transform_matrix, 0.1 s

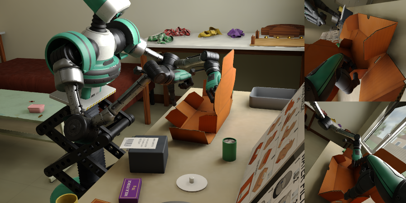R 493 -74 887, 12 42 -90, 24 87 44, 72, tips 15 -12 123, 15 106 124, 6 43 74, -10 40 66, -21 40 60. L 601 105 785, 46 -3 -89, 5 100 -1, 0, tips 18 -37 106, 20 -51 107, 6 -45 62, -10 -43 56, -22 -42 51. Base. Camera 911 -1264 1311, -39 85 -34, 92 40 -6
right matrix: -0.963 0.241 0.119 0.493 0.269 0.868 0.418 -0.074 -0.003 0.435 -0.900 0.887; gripper: 0.072; thumb: 0.015 -0.012 0.123; index: 0.015 0.106 0.124; middle: 0.006 0.043 0.074; ring: -0.010 0.040 0.066; little: -0.021 0.040 0.060
left matrix: -0.886 0.049 0.462 0.601 0.039 0.999 -0.031 0.105 -0.463 -0.009 -0.886 0.785; gripper: 0.000; thumb: 0.018 -0.037 0.106; index: 0.020 -0.051 0.107; middle: 0.006 -0.045 0.062; ring: -0.010 -0.043 0.056; little: -0.022 -0.042 0.051
base: 0.000 0.000 0.000

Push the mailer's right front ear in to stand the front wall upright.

right matrix: -0.972 0.205 0.115 0.484 0.235 0.847 0.477 -0.085 0.000 0.491 -0.871 0.886; gripper: 0.071; index: 0.015 0.105 0.124
left matrix: -0.887 0.050 0.459 0.602 0.041 0.999 -0.029 0.105 -0.460 -0.007 -0.888 0.780; thumb: 0.019 -0.046 0.102; index: 0.021 -0.042 0.102; ring: -0.011 -0.043 0.056; little: -0.021 -0.042 0.051
